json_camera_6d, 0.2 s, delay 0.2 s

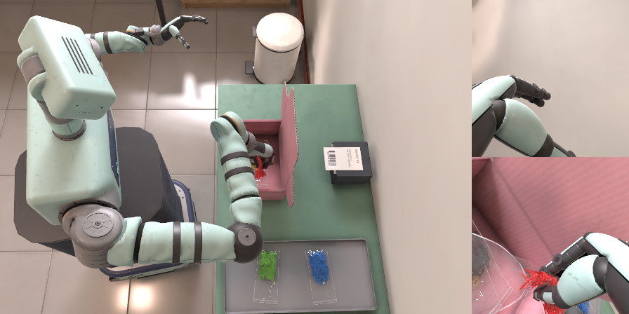R 74 21 1107, -2 58 82, 100 -1 2, 0, tips 10 28 105, 21 38 104, 4 41 106. L -124 -383 1165, 84 46 -27, -51 85 -13, 81, tips 13 10 103, 18 -89 104, 3 -89 105. Camera 1152, 1 -38 -93
{"right": {"position": [0.074, 0.021, 1.107], "rotation": [-0.018, -0.816, 0.578, 1.000, -0.006, 0.023], "gripper": 0.000, "thumb": [0.010, 0.028, 0.105], "index": [0.021, 0.038, 0.104], "middle": [0.004, 0.041, 0.106]}, "left": {"position": [-0.124, -0.383, 1.165], "rotation": [-0.173, -0.251, -0.953, -0.508, 0.851, -0.132], "gripper": 0.081, "thumb": [0.013, 0.010, 0.103], "index": [0.018, -0.089, 0.104], "middle": [0.003, -0.089, 0.105]}}

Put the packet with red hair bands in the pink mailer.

{"right": {"position": [0.075, 0.034, 1.177], "rotation": [-0.021, -0.826, 0.564, 1.000, -0.014, 0.016], "gripper": 0.000, "thumb": [0.015, 0.048, 0.097], "index": [0.016, 0.029, 0.100], "middle": [0.004, 0.033, 0.102]}, "left": {"position": [-0.124, -0.383, 1.165], "rotation": [-0.173, -0.250, -0.953, -0.509, 0.851, -0.130], "gripper": 0.081, "thumb": [0.013, 0.010, 0.103], "index": [0.018, -0.089, 0.104], "middle": [0.003, -0.089, 0.105]}}
